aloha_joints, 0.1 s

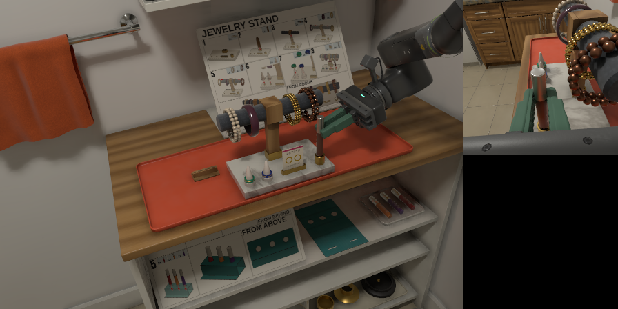R joints -14 35 81 67 93 60, 437 278 111, -44 84 -32, 89 46 0, 14. Torso joints 253. Base. Camera -316 320 569, 81 18 -56, 15 -98 -11
[-0.242, 0.615, 1.418, 1.170, 1.625, 1.055, 0.13, 0.253, 0.000, 0.000, 0.000]

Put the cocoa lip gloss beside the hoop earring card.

[-0.242, 0.623, 1.421, 1.169, 1.620, 1.045, 0.07, 0.253, 0.000, 0.000, 0.000]
